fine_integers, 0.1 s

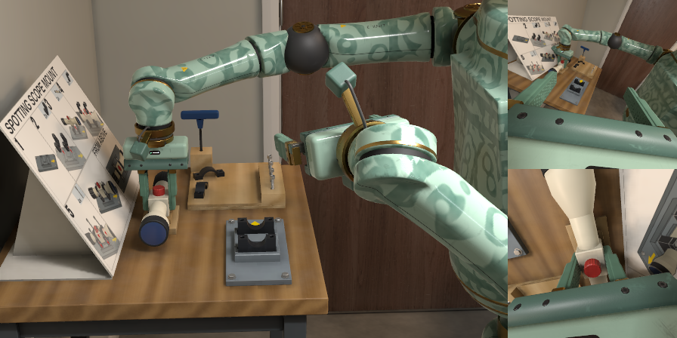R 650 -166 42, 0 -1 -100, 100 -1 0, 36. L 397 285 326, 19 -96 -18, -97 -21 10, 110. Base. Camera 510 1241 666, -2 -93 -37, -100 3 -1
65045,-16585,4166,22212,22099,-124,3574,39670,28513,32644,15437,-11343,11811,11000,0,0,0

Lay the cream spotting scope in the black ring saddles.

64962,-16543,5771,22258,22059,-133,2543,39643,28516,32654,15436,-11347,11814,11000,-2,-2,-2
